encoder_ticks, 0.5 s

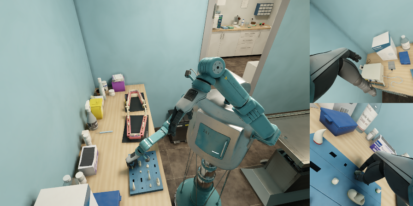R joints 12 20 -5 96 -4 -77 43, 480 -370 39, 0 0 -100, 80 -60 0, 1, tips 15 35 125, 16 59 126, 6 44 69. L joints 138 -15 -66 20 71 -102 34, 484 -5 693, 8 0 -100, -100 0 -8, 96, tips 15 12 123, 21 -106 124, 4 -106 125. Torso joints 488. Base. Camera 873 234 1108, -59 -56 -58, -69 73 -1
2189,2278,1990,3136,2005,1174,2542,1,15,35,125,16,59,126,6,44,69,3623,1882,1292,2274,2853,883,2430,96,15,12,123,21,-106,124,4,-106,125,488,0,0,2048

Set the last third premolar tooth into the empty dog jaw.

2197,2292,2005,3194,2025,1110,2522,0,15,44,123,17,52,124,6,44,66,3624,1881,1292,2273,2853,883,2430,96,15,12,123,21,-106,124,4,-106,125,488,0,0,2048
